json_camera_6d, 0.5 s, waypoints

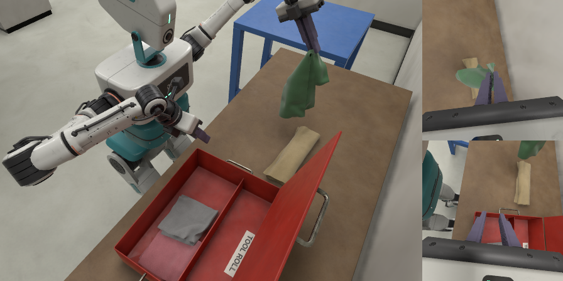R -33 -13 898, 42 31 85, 79 33 -51, 33. L 329 -293 917, 49 74 46, 64 5 -76, 7. Base. Camera 904, 1 -65 -76
{"right": {"position": [-0.033, -0.013, 0.898], "rotation": [0.443, -0.890, 0.108, 0.792, 0.332, -0.513], "gripper": 0.033}, "left": {"position": [0.329, -0.293, 0.917], "rotation": [0.589, -0.668, 0.454, 0.645, 0.051, -0.763], "gripper": 0.007}, "base": [0.000, 0.000, 0.000]}

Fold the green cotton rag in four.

{"right": {"position": [-0.035, -0.012, 0.897], "rotation": [0.449, -0.887, 0.106, 0.787, 0.337, -0.517], "gripper": 0.033}, "left": {"position": [0.329, -0.290, 0.914], "rotation": [0.591, -0.668, 0.453, 0.643, 0.050, -0.764], "gripper": 0.005}, "base": [0.000, 0.000, 0.000]}
